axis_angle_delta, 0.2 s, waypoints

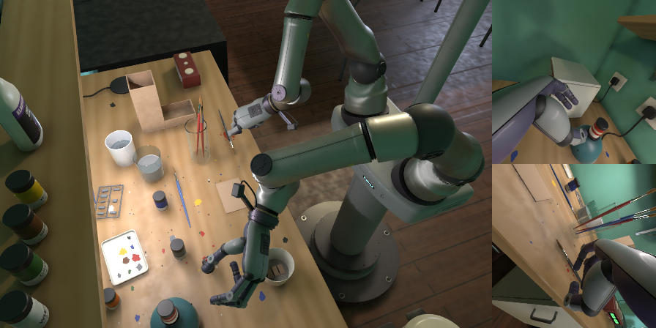R 446 -226 829, 5 -46 -89, 100 1 5, 5, tips 17 32 113, 25 70 114, 5 36 98, -11 31 88. L 698 290 980, 82 0 -57, 1 -100 0, 52, tips 16 -17 137, 26 -85 137, 5 -86 138, -11 -31 88. Camera 727 551 1690, -22 -58 -79, -94 35 0

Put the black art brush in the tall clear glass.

right position: 1.7 -0.1 -0.3; gripper: 0.5; thumb: 0.0 0.1 0.0; index: 0.0 0.0 0.0; middle: 0.0 0.0 0.1; ring: 0.0 0.0 0.0
left position: 0.1 0.0 0.0; rotation: -0.03 -0.98 0.17 0.2; gripper: 5.2; thumb: 0.0 0.0 0.0; index: 0.0 0.1 0.0; middle: 0.0 0.0 0.0; ring: 0.0 0.1 -0.1
